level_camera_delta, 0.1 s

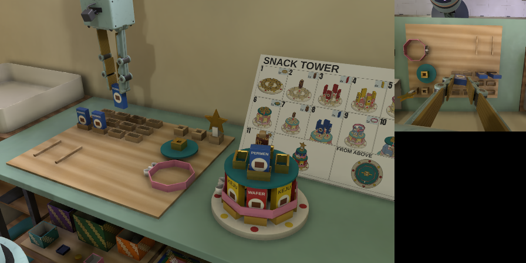R -242 352 1025, 0 100 2, -80 -1 59, 39. Camera 551, -2 45 89, 100 4 0

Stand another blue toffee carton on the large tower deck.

R540489460498517500496
